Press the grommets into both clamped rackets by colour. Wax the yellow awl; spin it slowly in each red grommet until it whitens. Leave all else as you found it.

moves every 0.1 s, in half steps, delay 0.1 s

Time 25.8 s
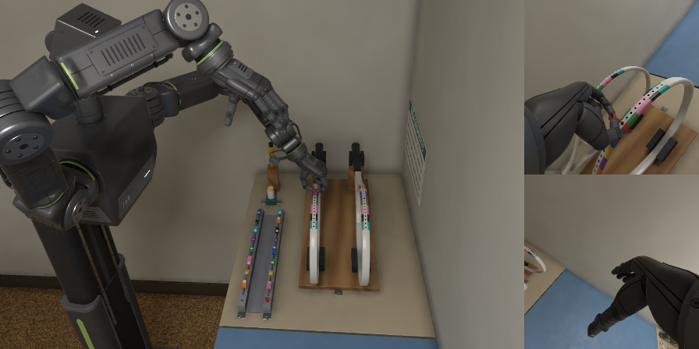C533 R491591432500600500598500478081t513490603i518589604m503590605r489590602l476588586e404567399 L524697522503600496408505539001t515471590i516453593m505462552r491464547l482465543e462635596

L498512499
L498512499
L498512499
L496512499
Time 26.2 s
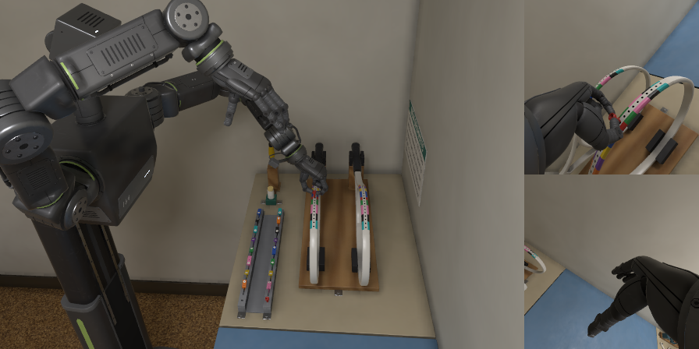C533 R491591432500600500598500478081t513490603i518589604m503590605r489590602l476588586e405567399 L523699522504600495408506539001t515471590i516453593m505462552r491464547l482465543e462636596

L496514499
L498498499t501495498
hold
L498488499
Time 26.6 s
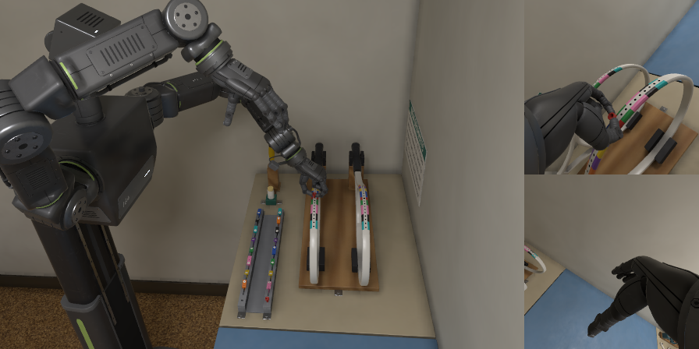C533 R490591432500600500598500478081t513490603i518589604m503590605r489590602l476588586e405567399 L523701522504600495408506539001t515471590i516453593m505462552r491464547l482465543e463637596

hold
hold
hold
L498496499
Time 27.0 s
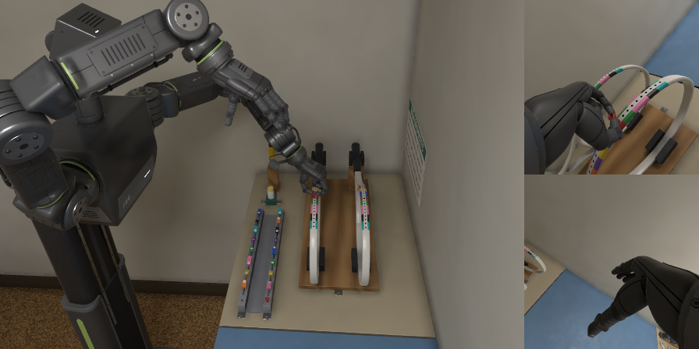C533 R491591432500600500598500478081t513490603i518589604m503590605r489590602l476588586e404567399 L523700522504600495408506539001t516472590i516453592m505462552r491464547l482465543e462636596

L498494499
L498490499
L496490499
L496492499
